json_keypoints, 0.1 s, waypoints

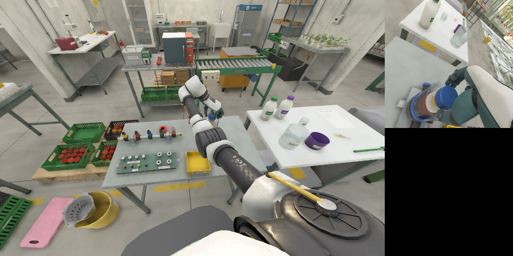R 560 -361 188, 0 0 -100, -49 -87 0, 53, tips 16 13 124, 23 81 126, 7 80 126, -10 40 66, -21 39 59. Base. Head -22 46. Camera 68 -34 685, 64 -26 -72, -38 -93 0
{"arm": {"points": [559.9, -361.0, 307.5, 577.9, -329.0, 187.6, 541.9, -392.3, 187.4], "thumb": [15.6, 12.8, 124.5], "index": [23.3, 80.9, 125.6], "middle": [6.8, 80.4, 125.7], "ring": [-9.9, 40.3, 65.8], "little": [-21.1, 39.1, 59.3]}, "base": [0.0, 0.0, 0.000], "head": [-0.385, 0.804]}

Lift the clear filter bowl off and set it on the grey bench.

{"arm": {"points": [560.9, -360.7, 306.7, 575.4, -333.7, 186.7, 546.0, -387.4, 186.6], "thumb": [14.6, 17.8, 124.5], "index": [23.3, 75.9, 125.6], "middle": [6.6, 73.3, 125.7], "ring": [-9.9, 40.3, 65.7], "little": [-21.5, 39.0, 58.2]}, "base": [0.0, -0.1, 0.000], "head": [-0.377, 0.805]}
